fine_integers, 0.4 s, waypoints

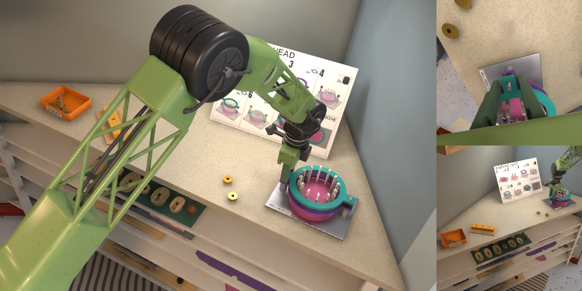R 938 -95 73, 0 0 -100, 97 23 0, 35. Camera 142 -465 1004, 56 44 -70, 66 -75 5
93763,-9544,7290,-19497,-24598,-9,3451

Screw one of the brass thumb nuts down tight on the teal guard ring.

92313,-8475,10854,-14936,-27632,-33,3449
